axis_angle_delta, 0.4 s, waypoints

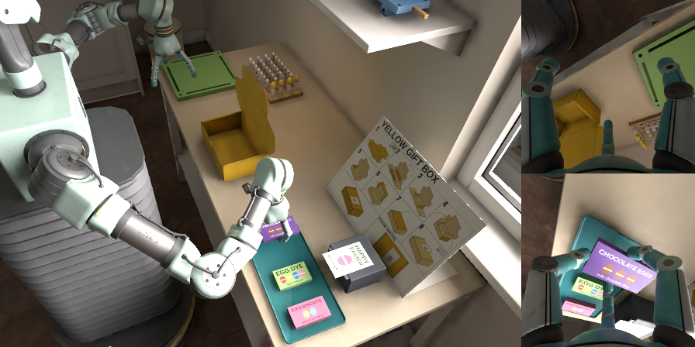R 490 -290 71, 0 0 -100, 100 -6 0, 61, tips 0 -37 146, 34 19 146, -34 19 146. L 399 389 190, 0 -2 -100, 0 100 -2, 142, tips 0 82 147, 71 -41 147, -71 -41 147. Base. Camera 194 -874 1036, 27 61 -74, 92 -39 2

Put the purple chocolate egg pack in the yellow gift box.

right position: -0.1 7.3 4.8; rotation: 0.00 -0.01 1.00 24.3; gripper: 4.6; thumb: 0.0 0.7 -0.2; index: -1.3 -0.6 -0.3; middle: 1.3 -0.5 -0.3
left position: 0.0 0.1 0.0; gripper: 14.2; thumb: 0.0 0.1 0.0; index: -0.1 0.0 0.0; middle: 0.0 0.0 0.0
base: 0.0 0.0 0.0
